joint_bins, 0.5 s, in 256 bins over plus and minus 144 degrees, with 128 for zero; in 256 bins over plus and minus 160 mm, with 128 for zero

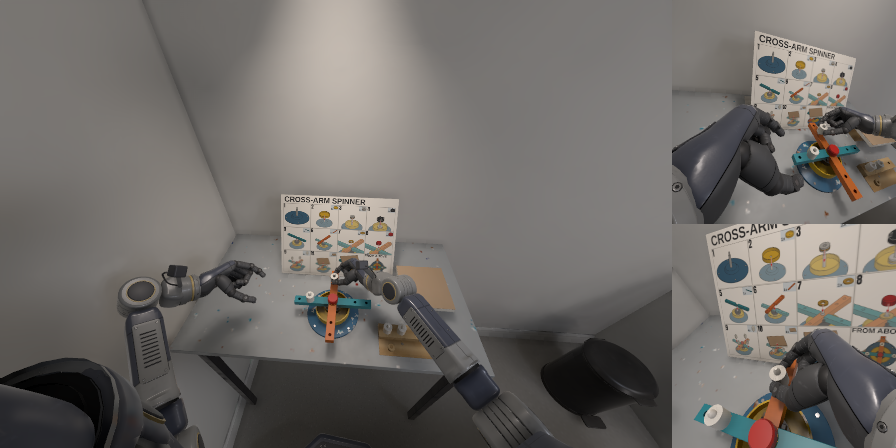R joints 17 32 -57 72 47 -36 38, 555 87 94, -7 75 -66, 100 8 -2, 9, tips 18 31 124, 17 64 125, 7 45 63, -10 42 56, -22 41 51. L joints 78 16 -36 100 71 -93 1, 425 282 193, 8 -80 -59, -100 -10 0, 41, tips 15 -8 125, 15 -85 126, 6 -43 74, -10 -41 66, -21 -39 60. Torso joints 660. Base. Camera 116 15 710, 75 12 -65, 16 -99 0

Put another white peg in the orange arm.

128 128 126 126 129 131 127 0 128 128 128 128 128 128 128 128 128 128 128 128 128 128 128 128 128 128 128 128 128 128 108 128 128 128 128 128 128 128 128 128 128 128 128 128 128 128 127 128 128 128
